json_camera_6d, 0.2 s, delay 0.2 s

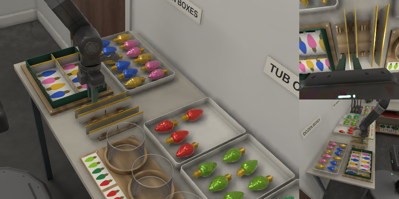R -198 -10 1343, -4 75 66, 53 58 -62, 20. Base. Camera 1722, 4 -75 -66
{"arm": {"position": [-0.198, -0.010, 1.343], "rotation": [0.848, -0.319, 0.423, 0.527, 0.576, -0.624], "gripper": 0.020}, "base": [0.000, 0.000, 0.000]}

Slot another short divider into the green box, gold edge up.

{"arm": {"position": [-0.199, -0.010, 1.346], "rotation": [0.848, -0.320, 0.422, 0.528, 0.575, -0.625], "gripper": 0.020}, "base": [0.000, 0.000, 0.000]}
